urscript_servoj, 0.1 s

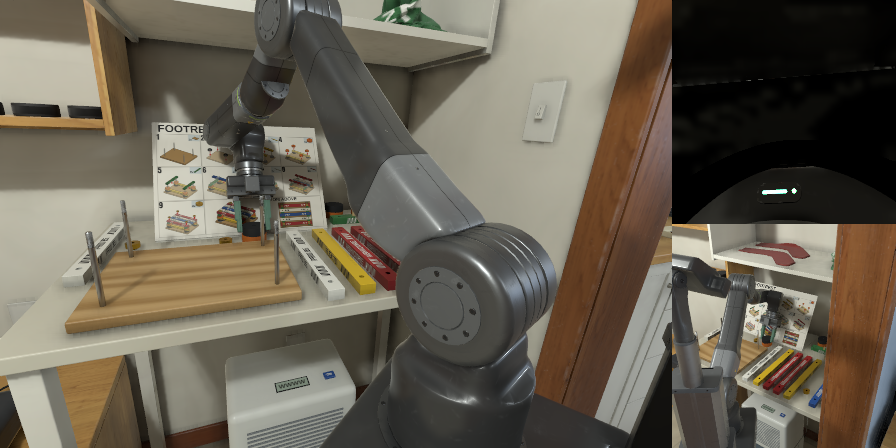R joints 15 55 55 8 92 19, 593 -174 37, -32 23 -92, -57 -82 0, 55. Torso joints 431. Base. Camera 12 324 286, 54 -79 -30, -82 -58 4
servoj([0.2543, 0.9530, 0.9657, 0.1368, 1.6030, 0.3304])
rq_move(128)
set_torso([0.431])
set_base([0.000, 0.000, 0.0000])

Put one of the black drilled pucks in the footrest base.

servoj([0.2547, 0.9525, 0.9634, 0.1371, 1.6070, 0.3305])
rq_move(151)
set_base([0.000, 0.000, 0.0001])
